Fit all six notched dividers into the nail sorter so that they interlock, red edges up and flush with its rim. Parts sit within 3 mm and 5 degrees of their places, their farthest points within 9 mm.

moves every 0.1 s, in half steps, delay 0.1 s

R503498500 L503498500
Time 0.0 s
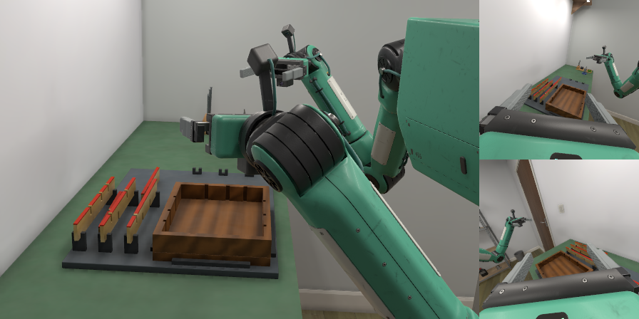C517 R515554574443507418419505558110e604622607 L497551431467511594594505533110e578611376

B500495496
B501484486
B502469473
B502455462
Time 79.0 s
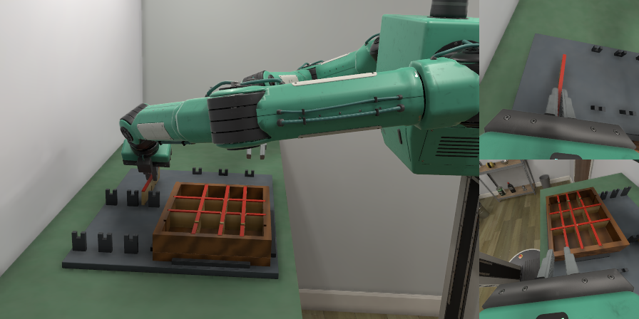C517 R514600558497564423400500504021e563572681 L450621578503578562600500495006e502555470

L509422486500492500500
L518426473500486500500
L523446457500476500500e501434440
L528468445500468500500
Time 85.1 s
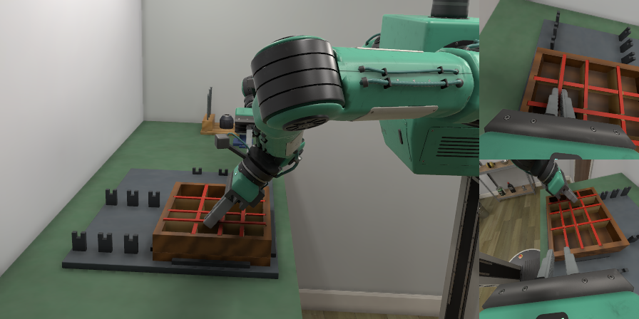C517 R514600558497564423400500504021e563572681 L489619499440580503505500600006e518533414

L501506498
hold
hold
L501504498500500500540
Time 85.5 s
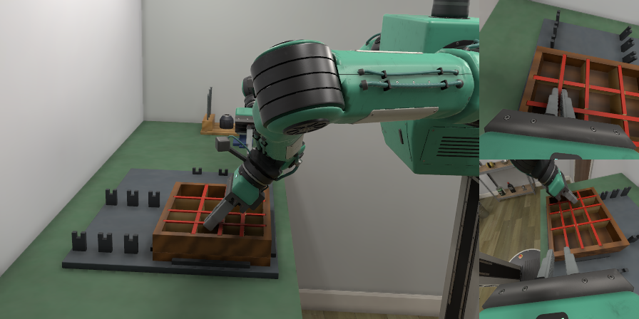C517 R514600558497564423400500504021e563572681 L489619499439579503505500600006e518534414

L501502498500500500540
L500496500500500500538
L503490500
L506482500
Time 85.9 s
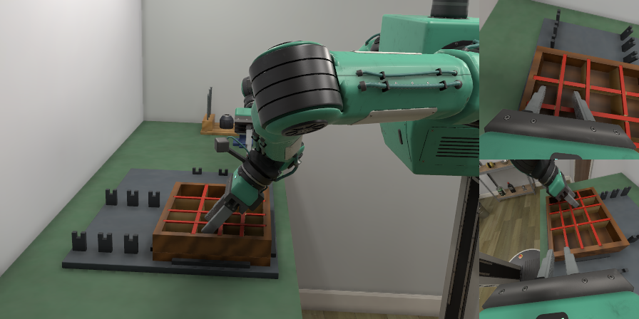C517 R514600558497564423400500504021e563572681 L489619499439579503505500600054e518534414

L508472499e503480500
L514450499e507464498
L520432498e512454492
L524422499e516452487
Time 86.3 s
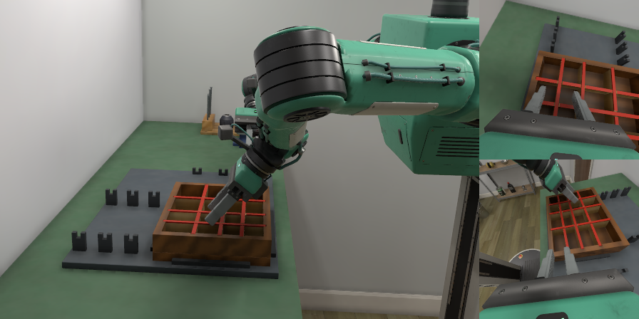C517 R514600558497564423400500504021e563572681 L490612499439579503505500600054e519529413

L525424498e518454491
L520440498
L514462499
L507482498
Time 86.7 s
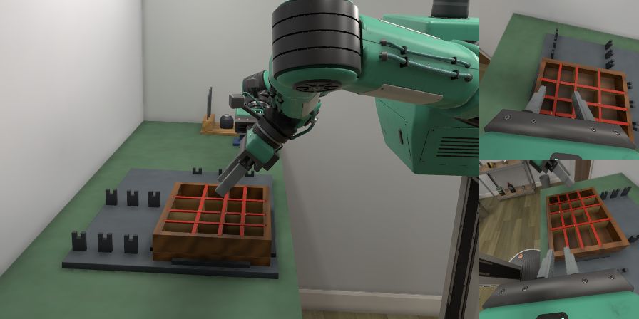C517 R514600558497564423400500504021e563572681 L495597498439579503505500600054e523519411

hold
hold
hold
hold
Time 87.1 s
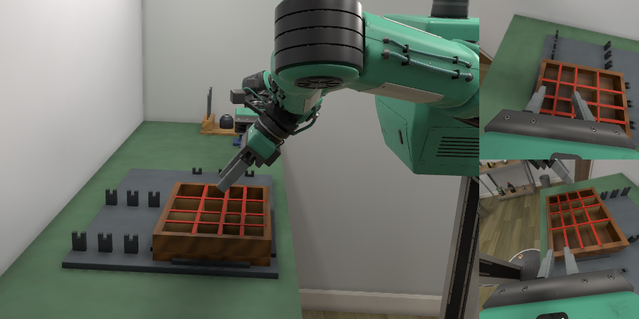C517 R514600558497564423400500504021e563572681 L495597498439579503505500600054e523519410

hold
hold
hold
hold
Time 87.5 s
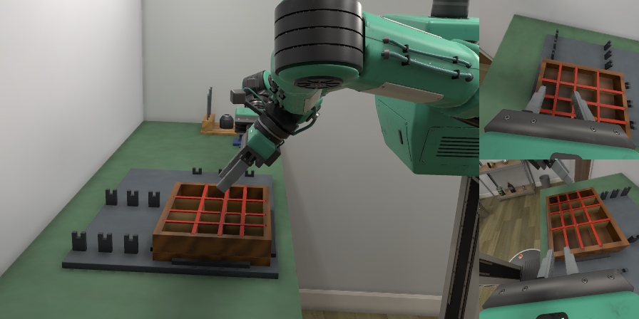C517 R514600558497564423400500504021e563572681 L495597498439579503505500600054e523519410

hold
hold
hold
hold
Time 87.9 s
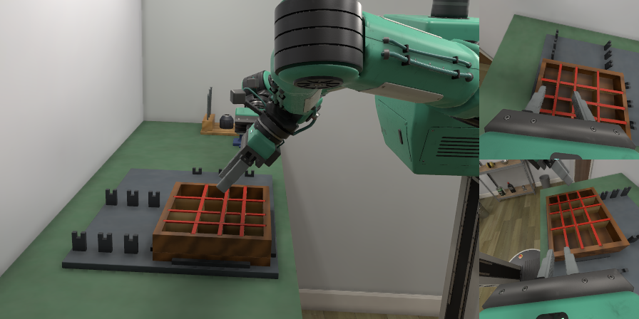C517 R514600558497564423400500504021e563572681 L495597498439579503505500600054e523519410

done
